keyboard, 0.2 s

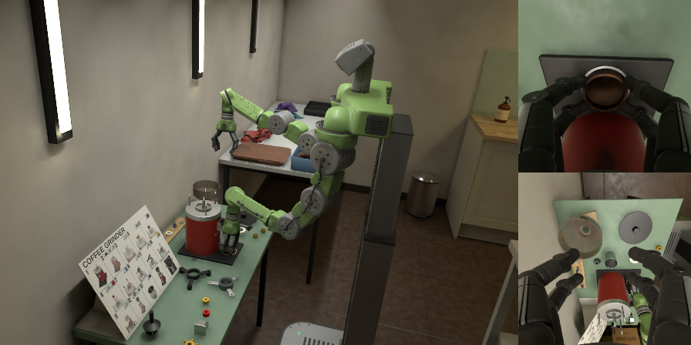R -119 754 2001, -3 99 -14, 97 0 -25, 59, tips 18 -38 147, 18 37 147, -18 38 147, -18 -38 147. L -62 1059 1606, -6 100 3, -25 1 -97, 43, tips 19 30 146, 18 -29 146, -18 -28 146, -18 29 146. Base. Camera 1811, 3 40 92, 100 -7 0

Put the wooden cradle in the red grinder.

L> x7 thumb 0 9 2 index 0 -14 3 middle 0 -12 3 ring 0 13 3
